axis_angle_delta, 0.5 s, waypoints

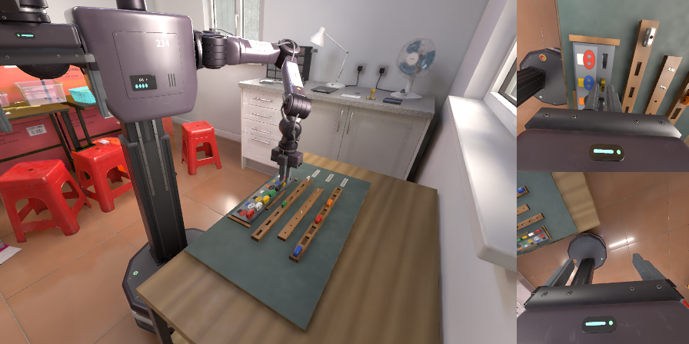R 373 -239 421, 0 0 -100, 0 -100 0, 110. L 337 357 56, 0 0 -100, 97 26 0, 14. Base. Camera 841 -242 536, -64 58 -50, 66 75 3

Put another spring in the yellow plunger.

right position: 0.0 0.0 0.0
left position: 5.4 1.7 1.4; rotation: 0.28 0.81 -0.51 0.1
base: 0.0 0.0 0.0
